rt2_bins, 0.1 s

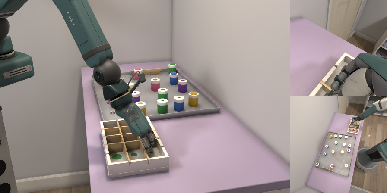R 100 -597 39, 45 -7 -89, -58 -78 -23, 4, tips 19 25 126, 20 46 119, 5 43 112. Base. Camera -596 -1022 504, 79 49 -37, 52 -85 -2

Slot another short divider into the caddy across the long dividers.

0 128 128 128 128 128 128 238 128 128 128 128 128 128 128 128 128 128 128 128
